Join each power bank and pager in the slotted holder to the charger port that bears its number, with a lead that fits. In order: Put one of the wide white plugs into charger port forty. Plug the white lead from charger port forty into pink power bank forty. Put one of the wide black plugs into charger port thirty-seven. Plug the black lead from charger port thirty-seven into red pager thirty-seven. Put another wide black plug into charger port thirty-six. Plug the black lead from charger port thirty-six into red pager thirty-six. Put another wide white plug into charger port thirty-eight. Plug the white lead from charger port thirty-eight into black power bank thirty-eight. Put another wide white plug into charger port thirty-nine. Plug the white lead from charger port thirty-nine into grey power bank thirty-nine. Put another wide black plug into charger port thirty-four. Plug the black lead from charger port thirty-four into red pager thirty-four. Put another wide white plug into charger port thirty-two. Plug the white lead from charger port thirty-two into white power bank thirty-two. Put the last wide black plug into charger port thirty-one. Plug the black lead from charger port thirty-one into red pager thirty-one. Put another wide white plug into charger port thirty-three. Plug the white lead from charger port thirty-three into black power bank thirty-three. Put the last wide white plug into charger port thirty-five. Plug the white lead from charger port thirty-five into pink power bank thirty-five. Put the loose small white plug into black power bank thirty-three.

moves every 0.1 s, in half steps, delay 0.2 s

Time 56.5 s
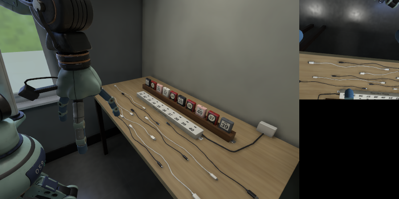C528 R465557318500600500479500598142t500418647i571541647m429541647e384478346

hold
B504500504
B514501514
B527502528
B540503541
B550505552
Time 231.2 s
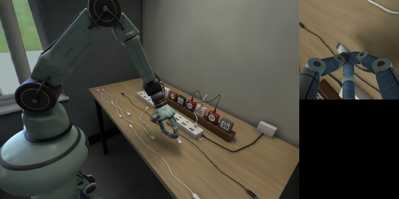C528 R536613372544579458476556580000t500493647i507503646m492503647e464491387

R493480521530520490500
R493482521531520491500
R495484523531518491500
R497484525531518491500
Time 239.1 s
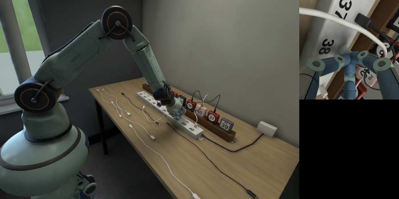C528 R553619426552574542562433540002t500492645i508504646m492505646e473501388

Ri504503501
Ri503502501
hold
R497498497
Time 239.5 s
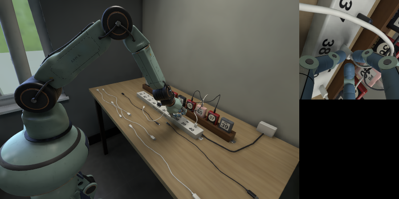C528 R553619426552574542562433540014t500485647i513508646m487508646e474501388

R493494496
R490486493
R484478487
R477466480
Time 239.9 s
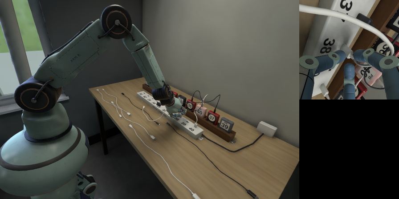C528 R552618426552574542562433540015t500485647i514509647m487508646e473500388

R470458476500502500500i499499500
R469460478501516504500
R473464482504530507500
R474468489507536510500
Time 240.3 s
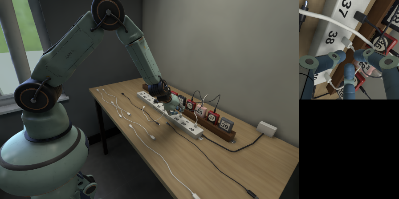C528 R547611421553574541563433539015t500485647i514508647m487508646e468493385

R473474493506536511500
R472480500507534513500
R470486507510534515500
R469494514510534518500
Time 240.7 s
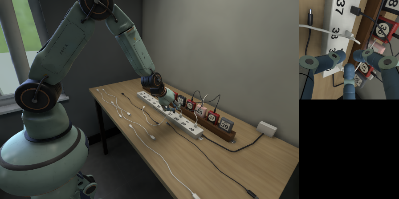C528 R542604419557576530576437518014t500485647i513508647m487508646e459486385

R470496519510532518500
R470498521513530518500
R473498521514530520500
R473502521514530520500
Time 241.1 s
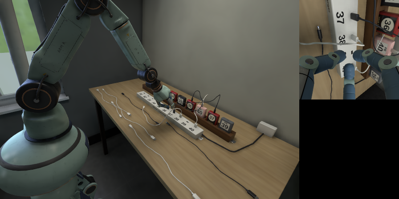C528 R534603422553582523585448490014t500485647i513508647m487508646e453482388

R472504523516528521500
R473504524516526521500
R475502523517526523500
R475502523520526522500
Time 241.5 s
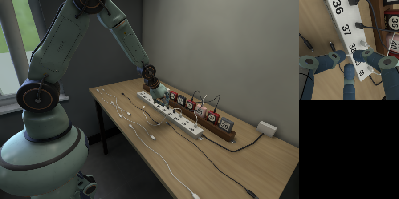C528 R528604427545587521587464466014t500485647i513508647m487508646e451482390

R476502521520524522500
R476502521520524522500
R478504520520526522500
R478504520520524522500
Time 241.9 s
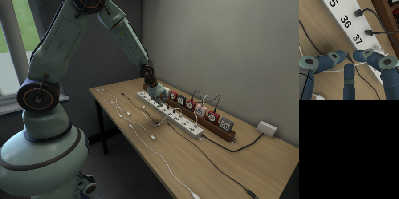C528 R523604431534590527583485446014t500485647i513508647m487508646e450482390

R479504519520524522500
R479502519519524521500
R479502519521524521500
R477504517521522521500
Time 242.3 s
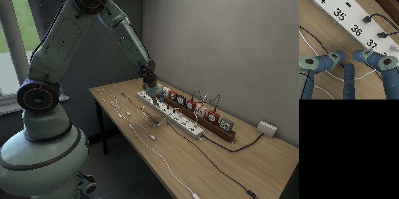C528 R518605435526590534573504432014t500485647i513508647m487508646e451482390

R479504516521522521500
R479504516521522521500
R477504517523524522500
R477506517523524522500
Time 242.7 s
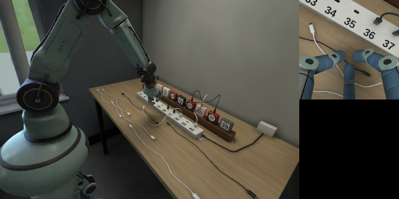C528 R513606439519588544559526423014t500485647i513508647m487508646e452482390

R477508517521524521500
R478508520520524522500
R475510520520522522500
R473514521521522521500
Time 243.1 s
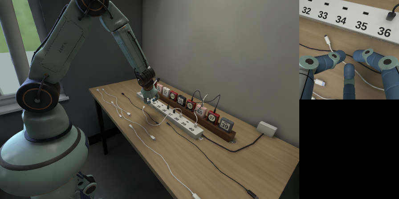C528 R508607444514582556535549420014t500485647i513508647m487508646e454484390

R472518523521524521500
R466524526519524524500
R462534530517522525500
R456554536514518525500
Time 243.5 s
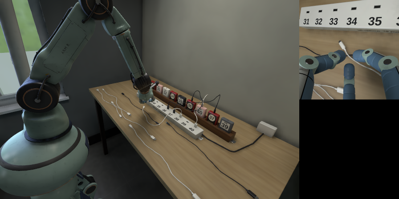C528 R502610449512575565515563424014t500485647i513508647m487508646e456486391

R454568539510514524500
R469550526506508514500
R487518510501504504500
hold
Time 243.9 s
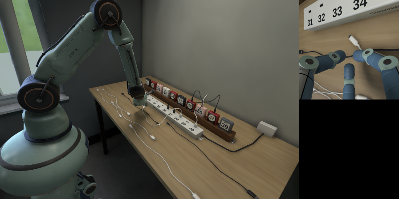C528 R493622457507571570494570429014t500485647i513508647m487508646e462494398

hold
R514528520500514500500
R524552538500528500500
R517548531500522500500
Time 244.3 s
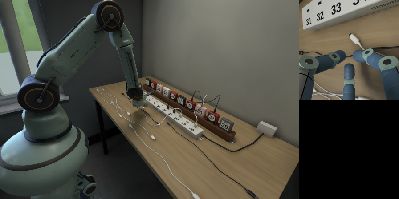C528 R493624459510571570490571430014t500485647i513508647m487508646e464497402

R507528513
R503516503
R501512501500502500500
R500508503
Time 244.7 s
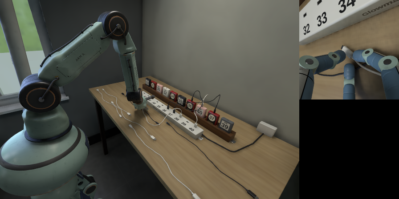C528 R496632463517571569483571431014t500485647i513508647m487508646e466503407

R500506503
R501504504
R500502506m500500501
R500502506
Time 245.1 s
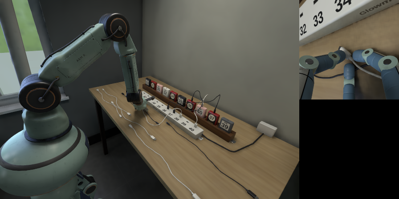C528 R496633463518571568482571432014t500485647i513507646m487507646e467505408

R501502507
R501504504
R501508501
hold
